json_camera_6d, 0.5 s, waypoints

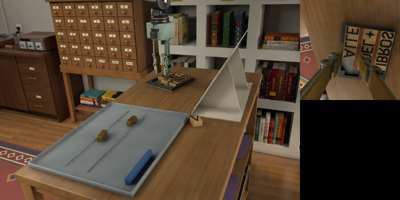R 65 -162 1498, 6 91 40, 71 24 -66, 45. Camera 533, -6 -91 -41
{"arm": {"position": [0.065, -0.162, 1.498], "rotation": [0.698, -0.330, 0.635, 0.713, 0.242, -0.658], "gripper": 0.045}}

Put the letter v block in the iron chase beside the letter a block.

{"arm": {"position": [0.052, -0.136, 1.392], "rotation": [0.783, -0.295, 0.548, 0.619, 0.285, -0.732], "gripper": 0.058}}
